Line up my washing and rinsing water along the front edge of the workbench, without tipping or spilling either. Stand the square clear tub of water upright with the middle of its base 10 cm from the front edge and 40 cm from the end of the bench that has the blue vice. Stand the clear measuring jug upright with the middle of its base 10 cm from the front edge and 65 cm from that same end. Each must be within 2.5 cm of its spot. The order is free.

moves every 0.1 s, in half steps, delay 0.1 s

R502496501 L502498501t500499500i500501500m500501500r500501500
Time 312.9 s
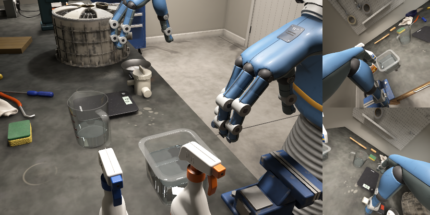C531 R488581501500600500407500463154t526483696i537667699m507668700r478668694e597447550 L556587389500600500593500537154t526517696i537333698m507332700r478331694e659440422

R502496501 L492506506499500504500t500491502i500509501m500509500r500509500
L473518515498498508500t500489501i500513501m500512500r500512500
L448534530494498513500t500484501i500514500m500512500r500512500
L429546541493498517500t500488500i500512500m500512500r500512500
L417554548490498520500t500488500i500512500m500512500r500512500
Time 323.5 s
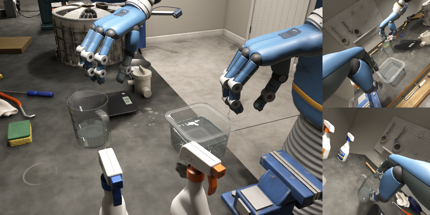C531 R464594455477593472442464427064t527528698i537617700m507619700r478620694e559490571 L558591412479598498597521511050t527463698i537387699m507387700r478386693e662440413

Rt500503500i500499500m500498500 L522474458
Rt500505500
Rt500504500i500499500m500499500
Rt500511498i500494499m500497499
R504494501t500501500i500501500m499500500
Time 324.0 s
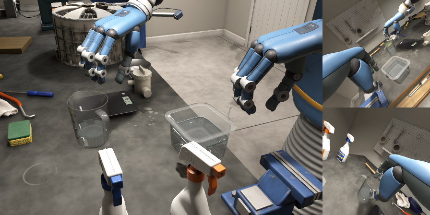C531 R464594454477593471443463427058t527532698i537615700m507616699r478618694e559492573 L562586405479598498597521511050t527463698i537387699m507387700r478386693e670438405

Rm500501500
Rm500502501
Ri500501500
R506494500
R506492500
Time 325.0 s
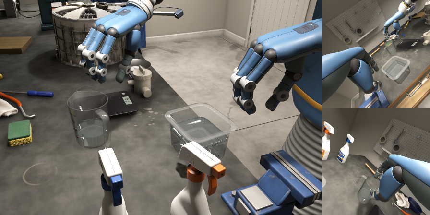C531 R465594454477593471442462427058t527533698i537617700m507617700r478618694e559491573 L562586405479598497597521511050t527463698i537387699m507387700r478386693e670438406

R499516496
R495536488
R490562483
R487574478
R487574480
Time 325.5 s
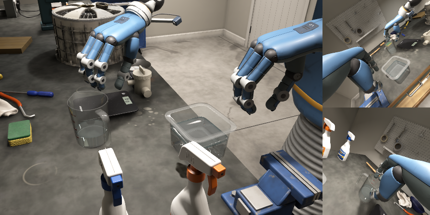C531 R463601452477593471443463427058t527533698i537617700m507617700r478618694e557496571 L562586405479598497597521511050t527463698i537387699m507387700r478386693e670438406

R488568482
R490552485 L504496501
R493538488
R498522493
R501508496
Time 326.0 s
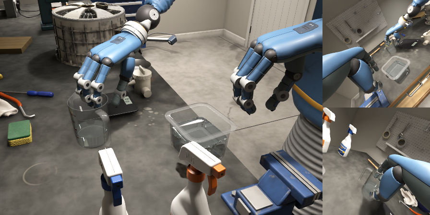C531 R460614449477593471442463427058t527533698i537617700m507617700r478618694e553508567 L562586405479598497597521511050t527463698i537387699m507387700r478386693e670438406

hold
hold
hold
Rt500505500i500495500m500494500r500495500
hold
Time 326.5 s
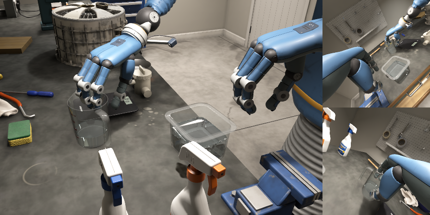C531 R460615449477593471443462427058t527533698i537617700m507617700r478618694e553510567 L562586405479598497597521511050t527463698i537387699m507387700r478386693e670438406

Rt500505500i500495500m500494500r500495500
Rt500504500i500495500m500494500r500495500
Rt500504500i500495500m500494500r500495500
Rt500504500i500495500m500494500r500495500
Rt500504500i500495500m500494500r500495500
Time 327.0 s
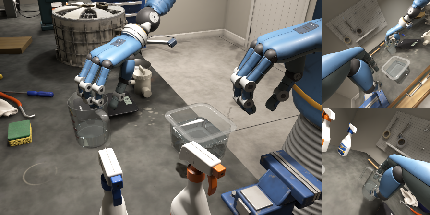C531 R460615449477593471443462427041t527541698i537608700m507606700r478609694e553510567 L562586405479598497597521511050t527463698i537387699m507387700r478386693e670438406

Rt499504500i500495500m500494500r500495500
Rt499505500i500495500m500494500r500495500
Rt500505500i500495500m500494500r500495500
Rt500505500i500495500m500494500r500495500
Rt500505500i500495500m500494500r500495500
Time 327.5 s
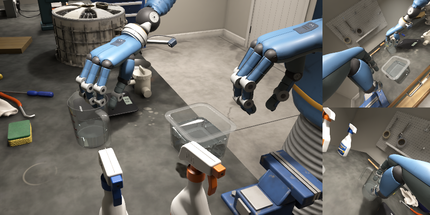C531 R460615449477593471443462427025t526547698i537600700m507597700r478601694e553510567 L562586405479598497597521511050t527463698i537387699m507387700r478386693e670438406

Rt500505500i500495500m500494500r500495500
Rt500505500i500495500m500494500r500495500
Rt500505500i500494500m500494500r500495500
Rt500505500i500494500m500494500r500495500
Rt500505500i500499500r500499500
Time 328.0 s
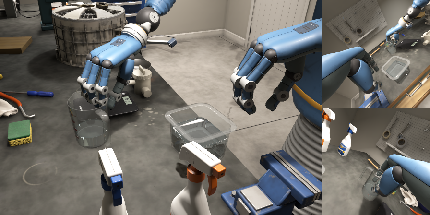C531 R460615449477593470443462427009t527555698i537592700m507587700r478593694e553510567 L562586405479598497597521511050t527463698i537387699m507387700r478386693e670438406

Rt500504499i500496499m500499499r500499499
Rt501512496i500492497m500498498r500497499
Rt501519493i500486495m500496497
R504494501t502521493i500486495m500495498r500496499
R504490499i499486495m500496498r500495498
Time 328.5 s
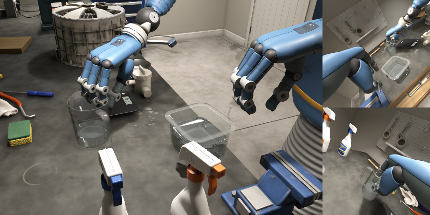C531 R460615449477593471443463427002t527559697i537590700m507582698r478593694e553510567 L562586405479598497597521511050t527463698i537387699m507387700r478386693e670438406

R504484499t501520493i499486495
R502476499t501521493
R502468501m501497499
R502462501r501495498
R504464499
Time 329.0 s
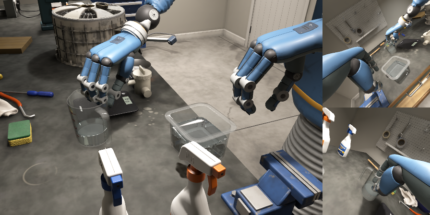C531 R460612449477593471442463427001t527558698i536590700m507581698r478593694e553508567 L562586405480598497597521511050t527463698i537387699m507387700r478386693e670438406

R504468499
R504476499
hold
hold
hold
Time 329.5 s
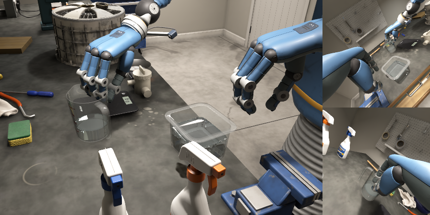C531 R460608449477593471442463427001t527558698i536590700m508581698r478593694e554505567 L562586405479598497597521511050t527463698i537387699m507387700r478386693e670438406

hold
hold
hold
R502492499
hold
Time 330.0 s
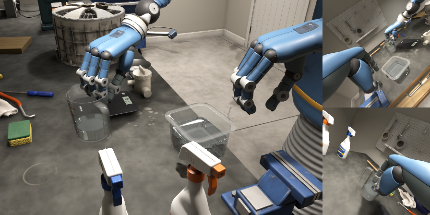C531 R460608449477593471442463427001t527558698i536590700m508581698r478593694e554504567 L562586405479598497597521511050t527463698i537387699m507387700r478386693e670438406

hold
hold
R516490511497498503500
R531488523497494503500
R547484540499492502500
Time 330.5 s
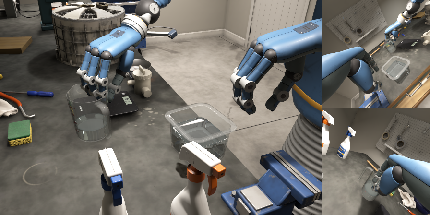C531 R461608449477593471443463427001t527558698i536590700m508581698r478593694e554504567 L562586405479598497597521511050t527463698i537387699m507387700r478386693e670438406

R561482552499490502500
R576482564500486500500
R586482573500484500500
R593484579501482498500
R596482580499480498500
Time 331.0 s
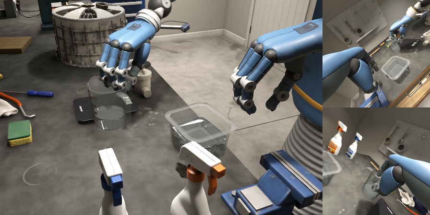C531 R475606462478592469449461423001t527558698i536590700m508581698r478593694e556500584 L562586405479598498597521511050t527463698i537387699m507387700r478386693e670438406

R598486581499480498500
R598488581501480498500
R598490581501480496500
R599492579501480496500
R601494579501480496500
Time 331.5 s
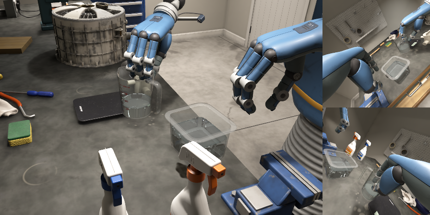C531 R494604479481592466460461417001t527558698i536590700m508581698r478593694e563500610 L562586405479598497597521511050t527463698i537387699m507387700r478386693e670438406

R599498579501482498500
R592504575501482498500
R580518565501484498500
R555534542
R531546523t500520493
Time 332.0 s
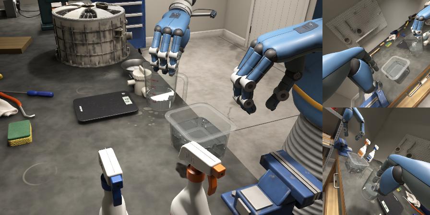C531 R513606495485592464470461413001t527558698i536590700m508581698r478593694e573507633 L562586406479598497597521511050t527463698i537387699m507387700r478386693e670438406

R515546506
R506536500501498498500
R504516499
hold
hold
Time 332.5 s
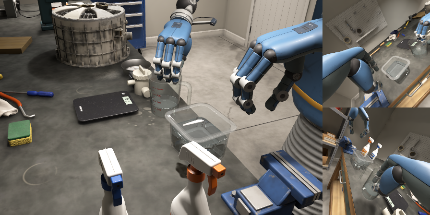C531 R515615496488593465471463412001t527558698i536590700m508581698r478593694e573515636 L562586405480598497597521511050t527463698i537387699m507387700r478386693e670438406

hold
R504496499498500499500
hold
hold
hold
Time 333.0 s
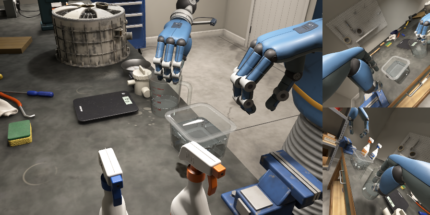C531 R515615496488593464471462412001t527559697i536590700m508581698r478593694e573516636 L562586405479598497597521511050t527463698i537387699m507387700r478386693e670438406

R504496499500500500500t500510497i500494498m500498499r500498499
R504494499t499500500i500499500m500499500r500499500
Rt500498500i500501500m500502500r500501500
R504490501t500498500i500503500m500503500r500503500
R505480505t500497500i500504500m500504500r500504500
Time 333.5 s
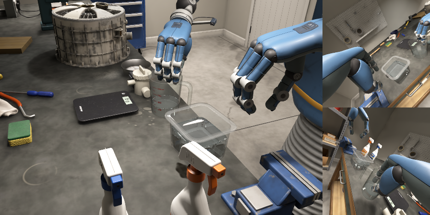C531 R515615496488593464471462412005t527556698i536591700m508582698r478594694e573516636 L562586405479598497597521511050t527463698i537387699m507387700r478386693e670438406

R506464510t500492500i500509500m500513501r500505499
R510442517t499484500i500515500m500518501r500516500
R512424526t499478500i500520500m500524501r500525500
R508408539t499485500i501516500m500516500r500521499
R501402556m500514501r500507499
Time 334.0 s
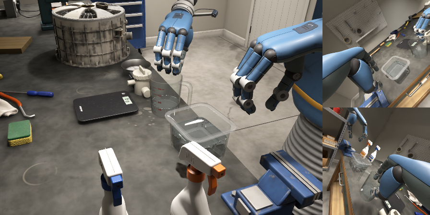C531 R516605500488592463471461412046t526537698i536611700m507606699r478617694e577512640 L562586405480598497597521511050t527463698i537387699m507387700r478386693e670438406

R490408574r500498500
R483418587
R477432591
R476442589
R480452575
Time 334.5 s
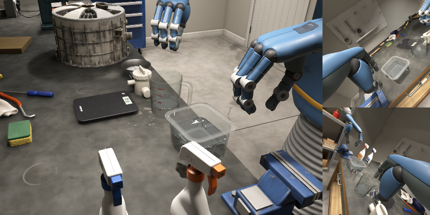C531 R513588516488592463471461412058t526533698i537617700m507616700r478618694e589511652 L562586406479598497597521511050t527463698i537387699m507387700r478386693e670438405

R484460560
R493474535
R497486518
hold
hold
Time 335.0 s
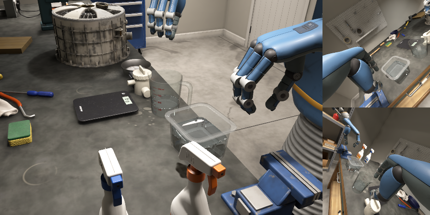C531 R510582526488592463471462412058t526533698i537617700m507616700r478618694e595515659 L562586405479598497597521511050t527463698i537387699m507387700r478386693e670438405

hold
hold
hold
hold
hold
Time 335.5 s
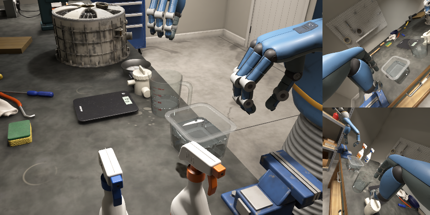C531 R510582526488593464471462412058t526533698i537617700m507616700r478618694e595515658 L562586405479598497597521511050t527463698i537387699m507387700r478386693e670438406

hold
hold
hold
hold
hold
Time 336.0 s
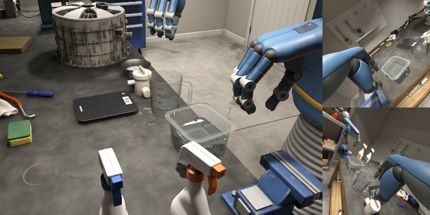C531 R510582526488593464471462412058t526533698i537617700m507616700r478618694e595515658 L562586405479598497597521511050t527463698i537387699m507387700r478386693e670438406

hold
hold
hold
hold
hold
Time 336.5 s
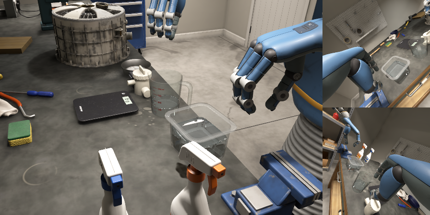C531 R510582526488593464471462412058t526533698i537617700m507616700r478618694e595515658 L562586405479598497597521511050t527463698i537387699m507387700r478386693e670438406

hold
hold
hold
hold
hold
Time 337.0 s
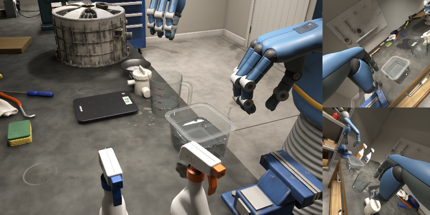C531 R510582526488593464471462412058t526533698i537617700m507616700r478618694e595515658 L562586405479598497597521511050t527463698i537387699m507387700r478386693e670438406

done
